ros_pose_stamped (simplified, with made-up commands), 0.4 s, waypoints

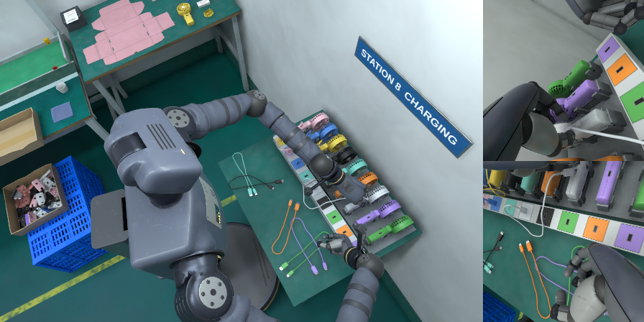R 413 -101 110, -77 46 -44, 61 34 -71, 11, tips 17 28 107, 17 66 108, 6 43 74, -10 40 66, -22 39 60. L 595 4 101, 44 1 -90, -37 91 -17, 7, tips 15 -31 124, 16 -62 125, 6 -44 74, -10 -40 66, -22 -39 60. Base. Camera 234 -307 1224, -1 47 -88, 96 -25 -14
right_pose: {position: {x: 0.4135, y: -0.1011, z: 0.1103}, orientation: {x: -0.564, y: -0.632, z: 0.100, w: 0.522}}
right_gripper: {position: 0.0112}
right_thumb: {thumb_x: 0.0174, thumb_y: 0.0284, thumb_z: 0.1066}
right_index: {index_x: 0.0173, index_y: 0.0658, index_z: 0.1079}
right_middle: {middle_x: 0.0060, middle_y: 0.0435, middle_z: 0.0739}
right_ring: {ring_x: -0.0099, ring_y: 0.0399, ring_z: 0.0659}
right_little: {little_x: -0.0216, little_y: 0.0389, little_z: 0.0595}
left_pose: {position: {x: 0.5951, y: 0.0036, z: 0.1007}, orientation: {x: -0.202, y: 0.953, z: -0.043, w: 0.222}}
left_gripper: {position: 0.0066}
left_thumb: {thumb_x: 0.0146, thumb_y: -0.0312, thumb_z: 0.1241}
left_index: {index_x: 0.0156, index_y: -0.0619, index_z: 0.1253}
left_middle: {middle_x: 0.0061, middle_y: -0.0439, middle_z: 0.0743}
left_ring: {ring_x: -0.0101, ring_y: -0.0401, ring_z: 0.0656}
left_little: {little_x: -0.0217, little_y: -0.0390, little_z: 0.0598}
base: {forward: 0.0000, left: 0.0000, turn_left: 0.000}

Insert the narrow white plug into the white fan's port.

right_pose: {position: {x: 0.4131, y: -0.1008, z: 0.1105}, orientation: {x: -0.564, y: -0.632, z: 0.100, w: 0.522}}
right_gripper: {position: 0.0117}
right_thumb: {thumb_x: 0.0167, thumb_y: 0.0290, thumb_z: 0.1069}
right_index: {index_x: 0.0179, index_y: 0.0659, index_z: 0.1072}
right_middle: {middle_x: 0.0060, middle_y: 0.0436, middle_z: 0.0742}
right_ring: {ring_x: -0.0099, ring_y: 0.0405, ring_z: 0.0649}
right_little: {little_x: -0.0213, little_y: 0.0388, little_z: 0.0596}
left_pose: {position: {x: 0.5866, y: 0.0023, z: 0.0959}, orientation: {x: -0.173, y: 0.907, z: -0.076, w: 0.376}}
left_gripper: {position: 0.0058}
left_thumb: {thumb_x: 0.0147, thumb_y: -0.0312, thumb_z: 0.1241}
left_index: {index_x: 0.0150, index_y: -0.0617, index_z: 0.1251}
left_middle: {middle_x: 0.0057, middle_y: -0.0437, middle_z: 0.0738}
left_ring: {ring_x: -0.0102, ring_y: -0.0401, ring_z: 0.0658}
left_little: {little_x: -0.0211, little_y: -0.0388, little_z: 0.0592}
